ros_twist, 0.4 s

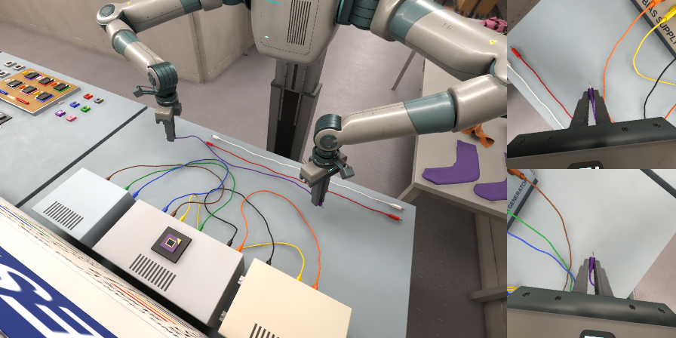R 494 -294 99, 8 -15 -98, -89 -45 0, 12. L 500 304 94, 8 15 -99, 85 -52 -1, 12. Base. Camera 932 290 729, -55 -28 -78, -46 89 1

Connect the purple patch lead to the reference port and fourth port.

right_twist: {linear: {x: 0.135, y: 0.242, z: 0.009}, angular: {x: -0.01, y: 0.00, z: 0.79}}
right_gripper: {position: 0.000}
left_twist: {linear: {x: 0.137, y: -0.009, z: 0.010}, angular: {x: -0.02, y: -0.01, z: -0.70}}
left_gripper: {position: 0.000}
cmd_vel: {linear: {x: 0.000, y: 0.000}, angular: {z: 0.000}}
